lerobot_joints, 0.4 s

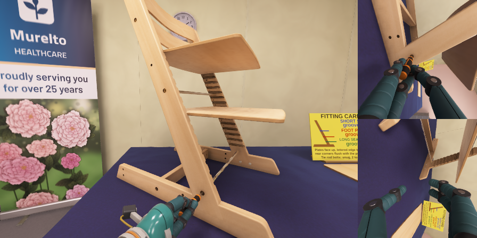R joints 1 91 -14 119 35 -17 51, 484 -388 222, 83 25 -49, 47 15 87, 46, tips 0 -32 145, 12 31 147, -12 32 146. L joints 10 1 -18 100 25 -19 147, 525 17 121, 87 -48 -11, 1 -19 98, 0, tips 0 -8 148, 12 -34 158, -12 -6 155. Torso joints 484. Base. Head 5 7. Camera 199 9 363, 99 9 -13, 9 -100 0
{"right_j1.pos": 0.7, "right_j2.pos": 91.3, "right_j3.pos": -13.7, "right_j4.pos": 119.0, "right_j5.pos": 34.9, "right_j6.pos": -16.6, "right_j7.pos": 51.1, "right_grip.pos": 37, "right_thumb_x.pos": 0.0, "right_thumb_y.pos": -31.9, "right_thumb_z.pos": 145.4, "right_index_x.pos": 11.5, "right_index_y.pos": 31.3, "right_index_z.pos": 146.7, "right_middle_x.pos": -11.5, "right_middle_y.pos": 31.6, "right_middle_z.pos": 146.3, "left_j1.pos": 9.6, "left_j2.pos": 1.0, "left_j3.pos": -18.3, "left_j4.pos": 99.6, "left_j5.pos": 24.9, "left_j6.pos": -18.5, "left_j7.pos": 147.3, "left_grip.pos": 0, "left_thumb_x.pos": 0.0, "left_thumb_y.pos": -7.8, "left_thumb_z.pos": 147.8, "left_index_x.pos": 11.5, "left_index_y.pos": -33.5, "left_index_z.pos": 157.7, "left_middle_x.pos": -11.5, "left_middle_y.pos": -5.5, "left_middle_z.pos": 154.9, "t1.pos": 484.2, "forward.pos": 0.0, "left.pos": 0.0, "turn_left.pos": 0.0, "pan.pos": 5.4, "tilt.pos": 7.3}

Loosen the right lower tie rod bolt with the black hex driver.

{"right_j1.pos": 1.2, "right_j2.pos": 91.3, "right_j3.pos": -14.2, "right_j4.pos": 118.8, "right_j5.pos": 35.1, "right_j6.pos": -16.6, "right_j7.pos": 50.9, "right_grip.pos": 37, "right_thumb_x.pos": 0.0, "right_thumb_y.pos": -31.6, "right_thumb_z.pos": 145.5, "right_index_x.pos": 11.5, "right_index_y.pos": 31.1, "right_index_z.pos": 146.7, "right_middle_x.pos": -11.5, "right_middle_y.pos": 31.3, "right_middle_z.pos": 146.2, "left_j1.pos": 10.9, "left_j2.pos": 2.4, "left_j3.pos": -18.5, "left_j4.pos": 98.6, "left_j5.pos": 28.6, "left_j6.pos": -18.1, "left_j7.pos": 148.8, "left_grip.pos": 0, "left_thumb_x.pos": 0.0, "left_thumb_y.pos": -37.8, "left_thumb_z.pos": 123.8, "left_index_x.pos": 11.5, "left_index_y.pos": 25.7, "left_index_z.pos": 139.5, "left_middle_x.pos": -11.5, "left_middle_y.pos": -10.5, "left_middle_z.pos": 155.3, "t1.pos": 484.2, "forward.pos": 0.0, "left.pos": -0.2, "turn_left.pos": 0.0, "pan.pos": 5.3, "tilt.pos": 7.3}
